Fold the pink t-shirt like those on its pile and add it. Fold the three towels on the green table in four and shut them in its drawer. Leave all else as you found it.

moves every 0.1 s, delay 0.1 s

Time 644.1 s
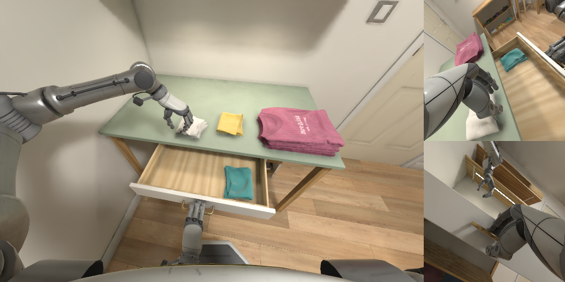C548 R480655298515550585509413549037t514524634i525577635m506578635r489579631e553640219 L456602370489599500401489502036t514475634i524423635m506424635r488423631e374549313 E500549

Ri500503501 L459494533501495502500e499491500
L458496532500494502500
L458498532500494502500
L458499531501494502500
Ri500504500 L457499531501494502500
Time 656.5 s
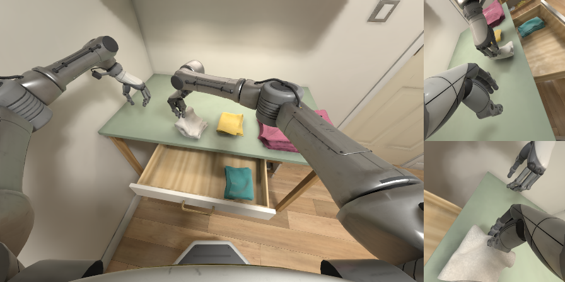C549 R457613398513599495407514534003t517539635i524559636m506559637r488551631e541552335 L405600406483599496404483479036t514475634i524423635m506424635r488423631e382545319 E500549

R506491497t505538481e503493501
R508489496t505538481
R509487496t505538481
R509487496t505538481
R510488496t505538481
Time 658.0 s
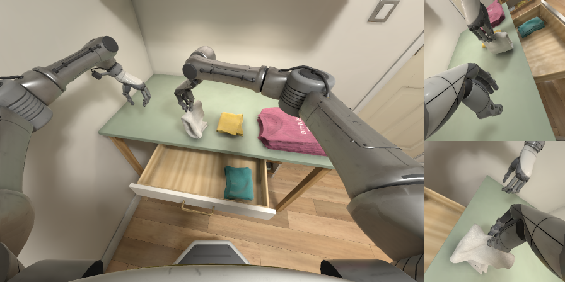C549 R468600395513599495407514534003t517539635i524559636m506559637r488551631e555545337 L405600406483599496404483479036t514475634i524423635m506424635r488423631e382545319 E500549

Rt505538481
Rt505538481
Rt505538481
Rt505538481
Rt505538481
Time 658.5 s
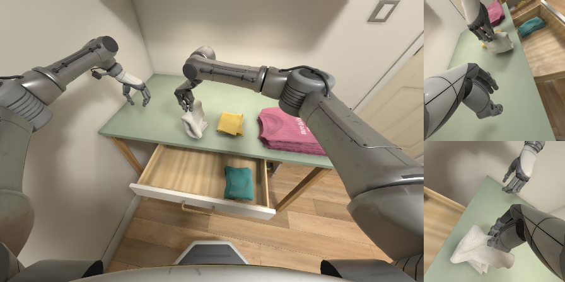C549 R468600395513599495407514534003t517539635i524559636m506559637r488551631e556545337 L405600406483599496404483479036t514475634i524423635m506424635r488423631e382545319 E500549

R500499499t505538481
R498501500t505538481
R495503500t505538481
R492506501t505538481
R490508501t505538481
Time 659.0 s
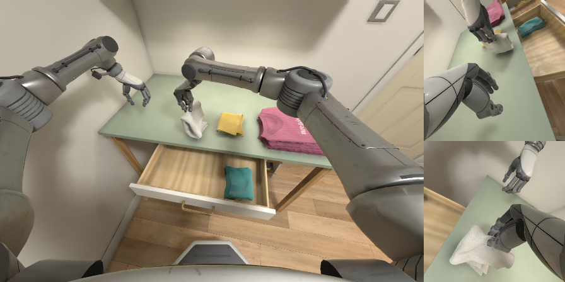C549 R466601395513599495407514534003t517539635i524559636m506559637r488551631e554546337 L405600406483599496404483479036t514475634i524423635m506424635r488423631e382545319 E500549

R489510502t505538482
R490510502t505538482
R490511501t505538481
R491511501t505538481
R490512501t505538481
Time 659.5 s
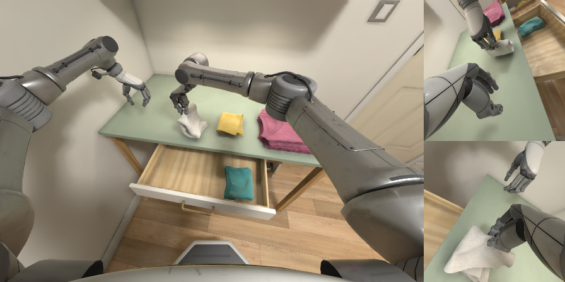C549 R460608397513599495407514534003t517539635i524559636m506559637r488551631e545550336 L405600406483599496404483479036t514475634i524423635m506424635r488423631e382545319 E500549

R491513501t505538481
R492514501t505538481
R493514501t505538481
R494514501t505538481
R494514501t505538481
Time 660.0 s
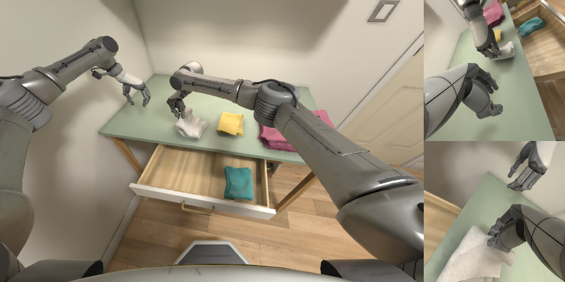C549 R455615398513599495407514534003t517539635i524559636m506559637r488551631e537554334 L405600406483599496404483479036t514475634i524423635m506424635r488423631e382545319 E500549

R495514502t505538481
R496514501t505538481
R498515500t505538481
R499515500t505538481
R500514500t505538481
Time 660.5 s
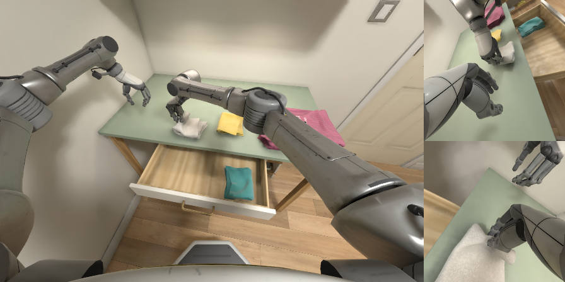C549 R453623399513599495407514534003t517539635i524559636m506559637r488551631e531558333 L405600406483599496404483479036t514475634i524423635m506424635r488423631e382545319 E500549

R500511499t505538481
R500507498t505538481
R501504498t505538482
Rt505538482
R502501498t505538482
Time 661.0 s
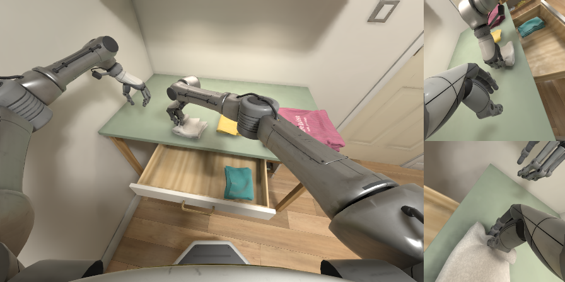C549 R452628400513599495407514534003t517540635i524559636m506558637r488551631e527561331 L405600406483599496404483479036t514475634i524423635m506424635r488423631e382545319 E500549

R502501498t505538482
Rt505538481
Rt505538481
Rt504535483i497479490m499487493r500502501
Rt501516493i500495497m500501497r500513502
Rt497489499i501519501m501518499r500526502
Rt496474500i500527499m501524499r500536501
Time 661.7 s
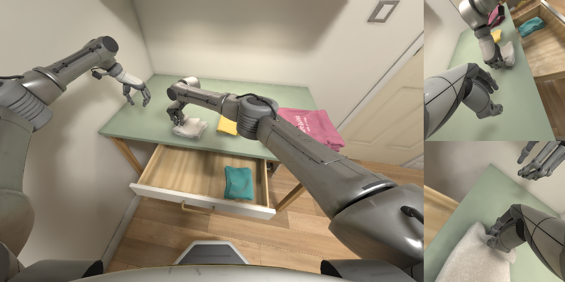C549 R452629400513599495407514534007t517540634i525563636m506564636r488563633e527561331 L405600406483599496404483479036t514475634i524423635m506424635r488423631e382545319 E500549

R503500498500500501500t495470500i499526499m500521499r500525499
R503499497t496474499i500515498m500515499r500511498
R503498497t498484498i500505500r500503498
R504498497t499492498m500503500r500501499e499498500
R503498497501500501500t500503500i500499500e501498501
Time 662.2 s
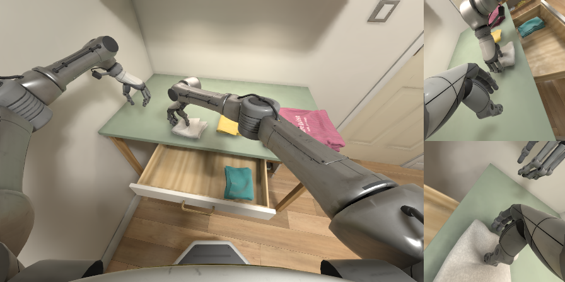C549 R452629400512599495407513534066t511506633i525589636m507588635r488588631e529561331 L405600406483599496404483479036t514475634i524423635m506424635r488423631e382545319 E500549

R503498498t501507501
R503498498t501508502
R504499497500500501500
Rt500502500
R504499498501500501500
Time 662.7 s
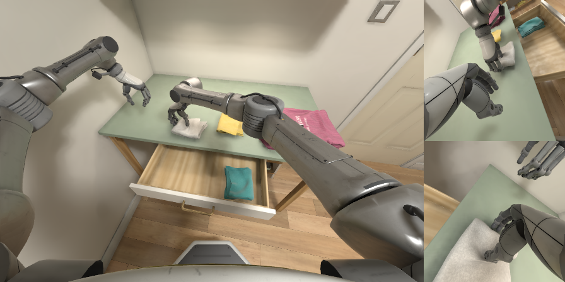C549 R453629400511599496407512534058t512514634i525587635m507588635r488588631e531561332 L405601406483599496404483479036t514475634i524423635m506424635r488423631e382545319 E500549

R503498497501500501500
R504498497500500502500
R504498497500500502500
R504499497
R504499497501500501500
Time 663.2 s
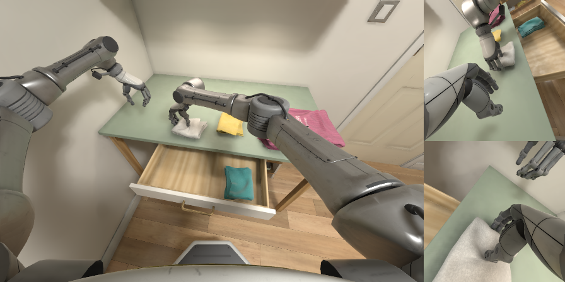C549 R454629400509600497406509534057t513514634i525587635m507588635r488588631e536562333 L405601406483599496404483479036t514475634i524423635m506424635r488423631e382545319 E500549

hold
R504499498500500501500
R504499497500500501500
R504499497
R504499498500500501500
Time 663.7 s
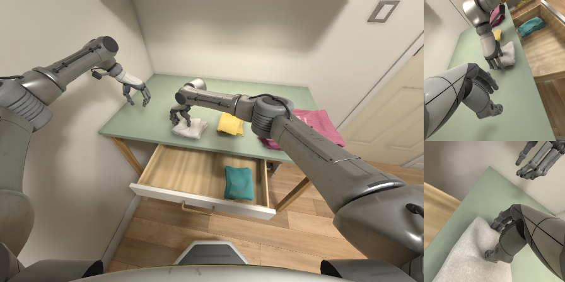C549 R456629399508600497406508534057t513514634i525587635m507588635r488588631e539562333 L405601406483599496404483479036t514475634i524423635m506424635r488423631e382545319 E500549

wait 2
R501498498
Rt500499501
hold
R501497498
R501494498
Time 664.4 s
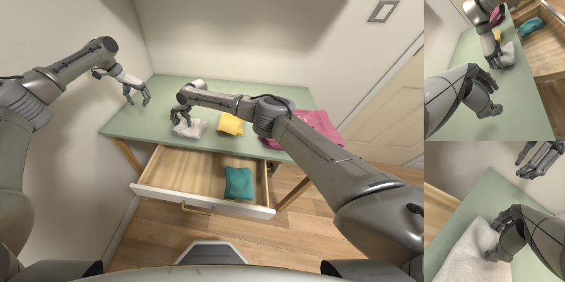C549 R456629399507600497406507534057t513514635i525587635m507588635r488588631e540562334 L405601406483599496404483479036t514475634i524423635m506424635r488423631e382545319 E500549

R502489498500500499500
R503484497500500497500
R503481497499500497500t500500499
R502481498499500497500
R501483498499500497500
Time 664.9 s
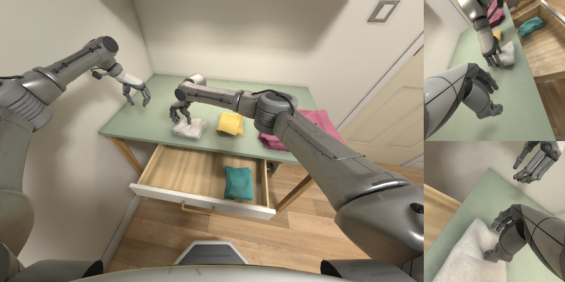C549 R457622399510599496407511534057t513514634i525587635m507588635r488588631e540558335 L405601406483599496404483479036t514475634i524423635m506424635r488423631e382545319 E500549

R501487497499500498500
R501491498
hold
hold
hold
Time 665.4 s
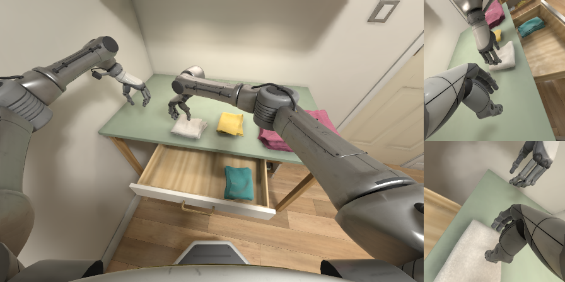C549 R457618399513599495407513534057t513514634i525587635m507588635r488588631e539555335 L405601406483599496404483479036t514475634i524423635m506424635r488423631e382545319 E500549

hold
R499499501500502500500
R497499505500504500500
R495499509501506501500
R493499511502507502500
R493499511502508502500
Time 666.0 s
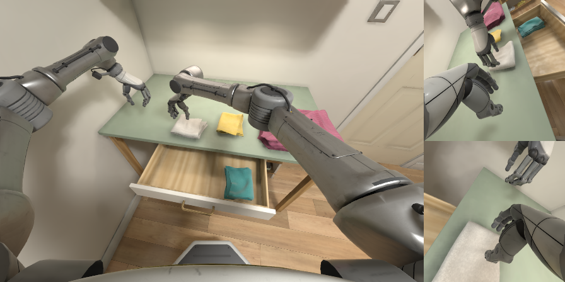C549 R454618403511599495410512541057t513514634i525587635m507588635r488588631e533555334 L405601406483599496404483479036t514475634i524423635m506424635r488423631e382545319 E500549

R493500511501509502500
R496501509501510502500
R497502507502509502500
R498507505502506501500
R499512504501504500500
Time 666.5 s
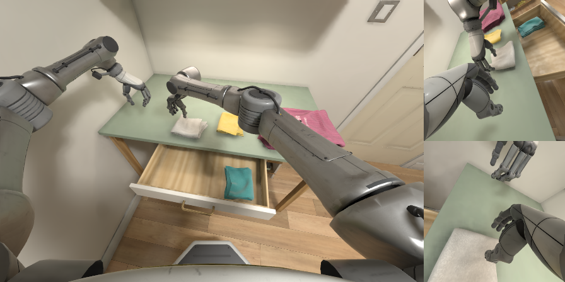C549 R451620408508600495417509554057t513514634i525587635m507588635r488588631e526556331 L405600406483599496404483479036t514475634i524423635m506424635r488423631e382545319 E500549

R500514502501503500500e476504492
R501513500501502500500e479503492
R505507498
R510502495
R516500493
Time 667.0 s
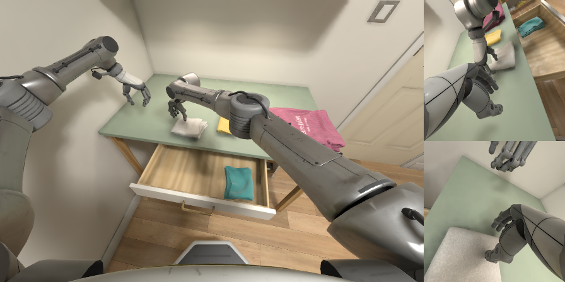C549 R451626410508600495418509557057t513514634i525587635m507588635r488588631e521558329 L405601406484599496404483479036t514475634i524423635m506424635r488423631e382545319 E500549

R519499491
R520498491
R520499491
R519499492
R518498493
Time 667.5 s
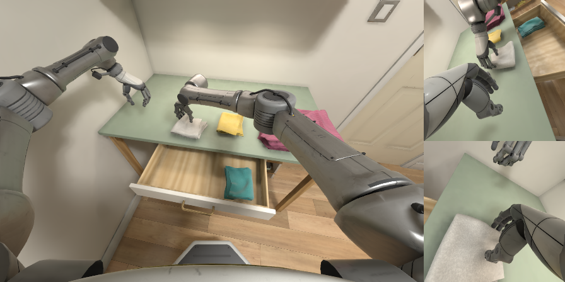C549 R461626406508600496418509557057t513514634i525588635m507588635r488588631e542559335 L405600406483599496404483479036t514475634i524423635m506424635r488423631e382545319 E500549

R513498493499499500500
R507497493499498499500e503496501
R502493493498496499500
R500488492498494498500
R500485493499494498500
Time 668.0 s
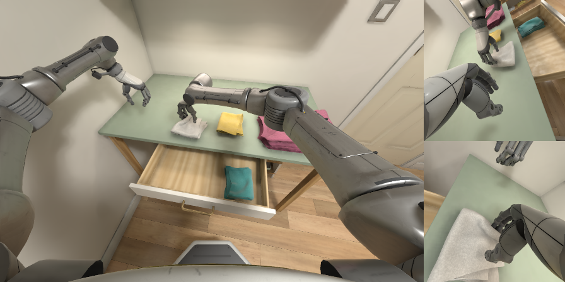C549 R464624404509599494416511553057t513514634i525588635m507588635r488588631e547557335 L405600406483599496404483479036t514475634i524423635m506424635r488423631e382545319 E500549

R499484494499495498500
R499486495499496499500
R499490496499497499500
hold
hold
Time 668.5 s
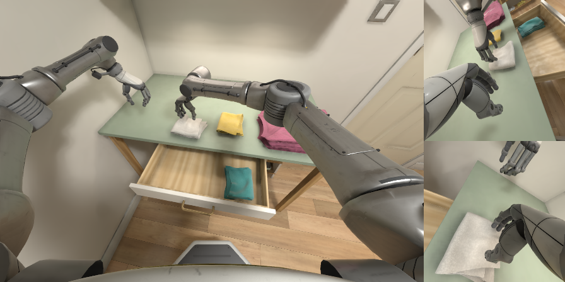C549 R463618402512599494412514546057t513514634i525588635m507588635r488588631e545553336 L405600406483599496404483479036t514475634i524423635m506424635r488423631e382545319 E500549

R501498498
R501498498
hold
hold
R502499503501500501500
R503499508501500502500
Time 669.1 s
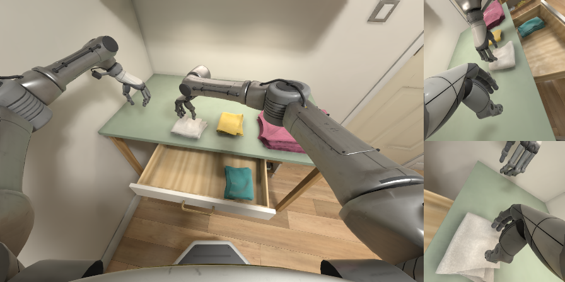C549 R463618402512599494412513547057t513514634i525588635m507588635r488588631e545553336 L405600406483599496404483479036t514475634i524423635m506424635r488423631e382545319 E500549

R503500512502500504500
R504500515503500505500
R505500517503500506500
R505501516503500506500
R505502515504500506500
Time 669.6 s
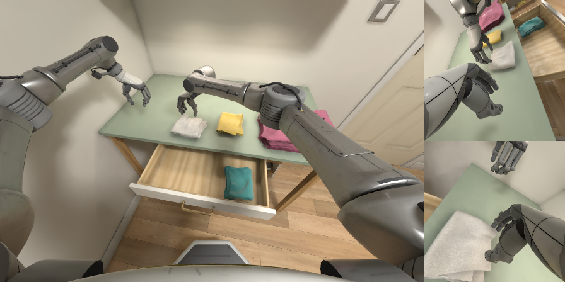C549 R464619410504600497412505547057t513514634i525588635m507588635r488588631e543555335 L405600406483599496404483479036t514475634i524423635m506424635r488423631e382545319 E500549

R504503512504500506500
R505503509504501507500
R505503506504501506500
R505504503504500505500
R504506500503500504500
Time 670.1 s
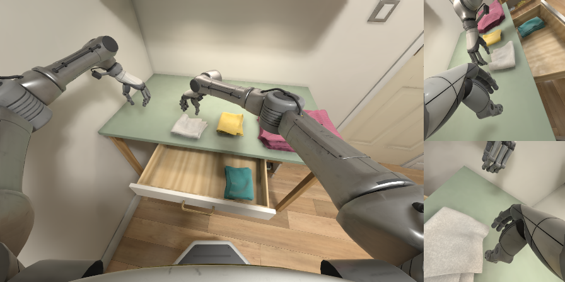C549 R466621417493600504412492547057t513514634i525588635m507588635r488588631e545560335 L405600406483599496404483479036t514475634i524423635m506424635r488423631e382545319 E500549

R504510499502500504500
R504512499
R503513498
R502512497501500501500
R502510497e494505498
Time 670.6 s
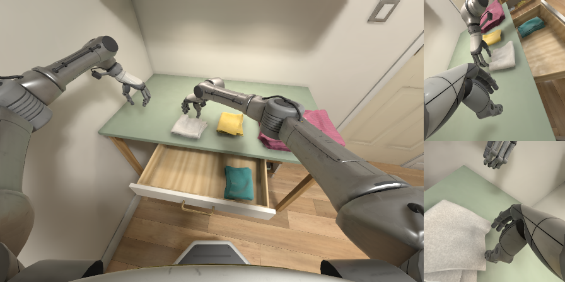C549 R467627417489599506412488547057t513514634i525588635m507588635r488588631e546564334 L405600406483599496404483479036t514475634i524423635m506424635r488423631e382545319 E500549

R503507498501500501500
R502502498
hold
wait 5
R501498497
hold
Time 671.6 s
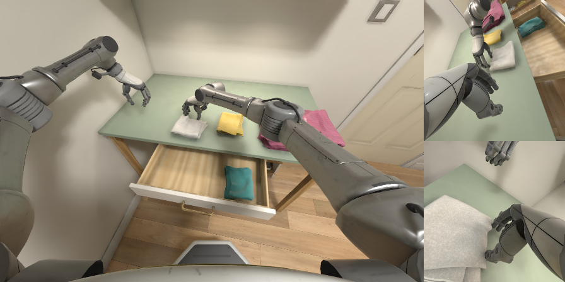C549 R467630417488599507412486546057t513514634i525588635m507588635r488588631e547566333 L405600406483599496404483479036t514475634i524423635m506424635r488423631e382545319 E500549

hold
hold
R502496497
R501493497
R500492497
R499493497
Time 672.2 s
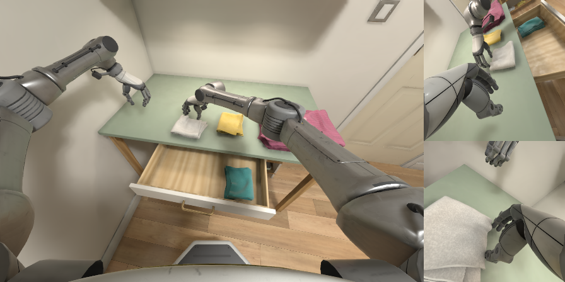C549 R467629417488599507413486546057t513514634i525588635m507588635r488588631e548565334 L405600406483599496404483479036t514475634i524423635m506424635r488423631e382545319 E500549

R497496494
R496499492
R497502493
R500503497
R501504498
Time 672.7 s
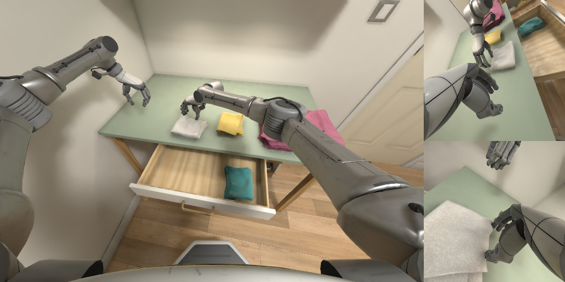C549 R465629415488599507412486546057t513514634i525588635m507588635r488588631e548566334 L405600406483599496404483479036t514475634i524423635m506424635r488423631e382545319 E500549

R501503498
hold
R501500498
hold
hold
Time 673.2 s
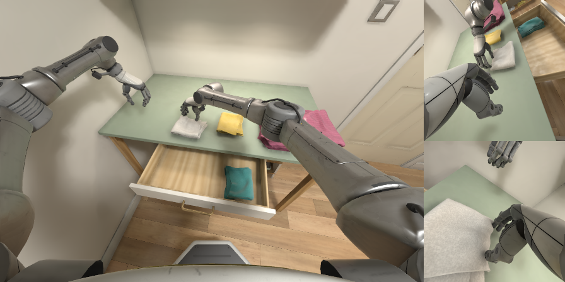C549 R465630415488599507412486546057t513514634i525588635m507588635r488588631e547566334 L405600406483599496404483479036t514475634i524423635m506424635r488423631e382545319 E500549

hold
R502499497t500500501
R504499497
R506500497t500500501
R508500497
R509499497
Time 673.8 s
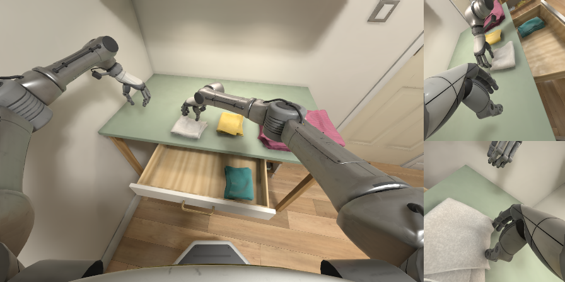C549 R467630415488599507413486546055t513517635i525588635m507588635r488588631e550567334 L405600406483599496404483479036t514475634i524423635m506424635r488423631e382545319 E500549

R509499496t499497500
R509499497
R509499497t499496499
R508499497
R507499497
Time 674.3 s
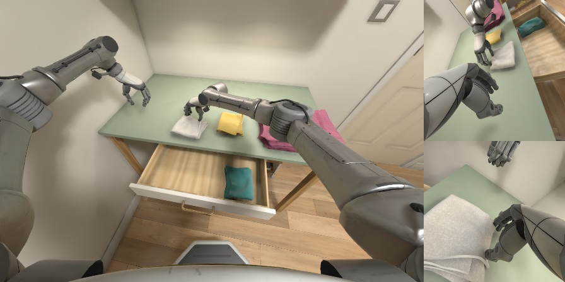C549 R471630414488599507413486546057t513514634i525588635m507588635r488588631e555567334 L405600406483599496404483479036t514475634i524423635m506424635r488423631e382545319 E500549

R505499497
R504499497t500498500
hold
hold
hold
R501493498499500500500
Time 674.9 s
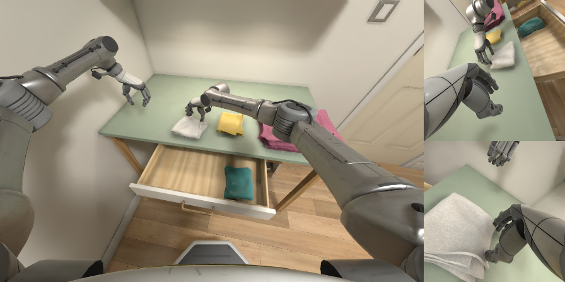C549 R472630414488599507413486546058t513514634i525588635m507588635r488588631e556567333 L405600406483599496404483479036t514475634i524423635m506424635r488423631e382545319 E500549

R500488497499500499500
R499482496499500497500e494487504
R498480495498500496500t500501500e492484504
R497481495498500496500e490484504
R495485493498499495500
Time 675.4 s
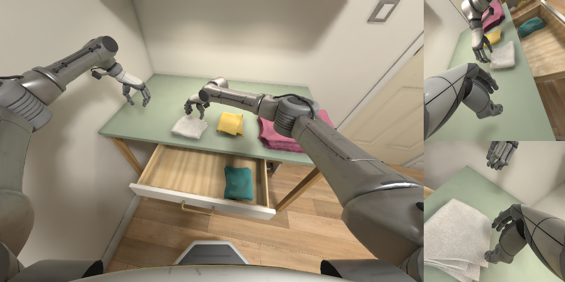C549 R471624413492600505412490547059t512512634i525588635m507588635r488588631e556562335 L405600406483599496404483479036t514475634i524423635m506424635r488423631e381545319 E500549

R491488492497499495500t500501500
R487491490497498494500
R484494488497498494500
R481494487497498494500
R480495487497498495500
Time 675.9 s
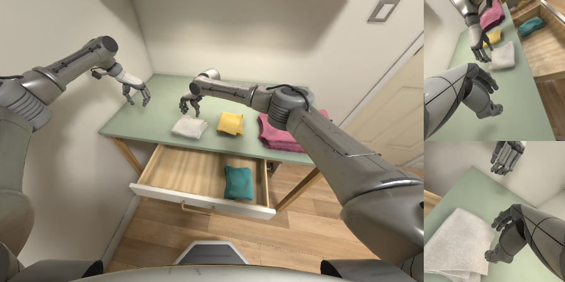C549 R465619408502600499410502544058t513513634i525588635m507588635r488588631e546555336 L405600406483599496404483479036t514475634i524423635m506424635r488423631e382545319 E500549

R481496488498498495500
R486497490499499496500
R490498492499499497500
R495498495
hold
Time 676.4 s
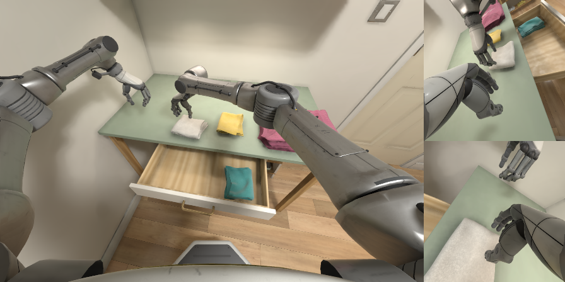C549 R457618404510599496410511542058t513514634i525588635m507588635r488588631e537554335 L405600406483599496404483479036t514475634i524423635m506424635r488423631e382545319 E500549

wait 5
R502499499
hold
R501499498
hold
R499500497
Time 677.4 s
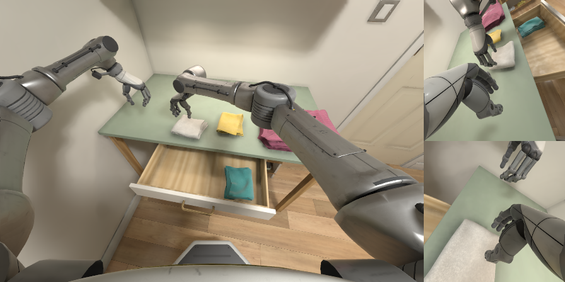C549 R457618404510599496410511542058t513513634i525588635m507588635r488588631e537554335 L405600406483599496404483479036t514475634i524423635m506424635r488423631e382545319 E500549

R495502495
R492505493499499499500
R489508492499498498500
R490511493500498498500
R494514494500498498500
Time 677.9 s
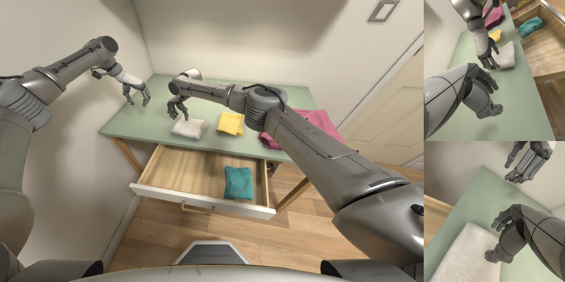C549 R453621402512599495409513540058t513514634i525588635m507588635r488588631e532555333 L405600406483599496404483479036t514475634i524423635m506424635r488423631e382545319 E500549

R498515495
R500515496
R501513497
R502510498
R501506497
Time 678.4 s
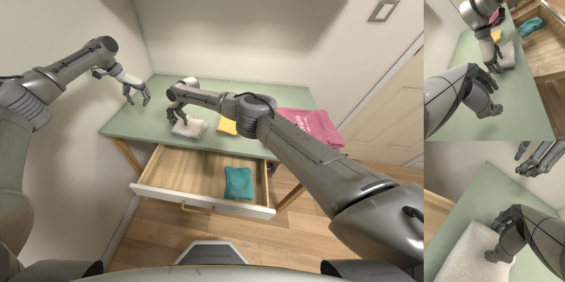C549 R451630401513599494409514539058t513513634i525588635m507588635r488588631e525560330 L405600406483599496404483479036t514475634i524423635m506424635r488423631e382545319 E500549

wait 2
Rt500501500
Rt500502500
R503499497t501504500i500497500m500497500r500497500
Rt501505500i500495500m500495500r500495500
R504499497t501505500i500495500
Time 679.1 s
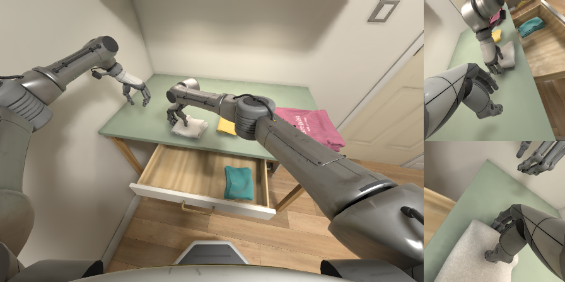C549 R451631401513599495409514539054t513515634i525585635m507585635r488586631e525560331 L405600406483599496404483479036t514475634i524423635m506424635r488423631e382545319 E500549

R504499496t501505500i500495500m500495500r500495500
R504499496i500495500m500496500r500495500
R504499496t501504500i500495500m500495500r500495500
R504499497t501504500i500496500m500496500r500495500
R504499497t501504500i500496500m500496500r500495500
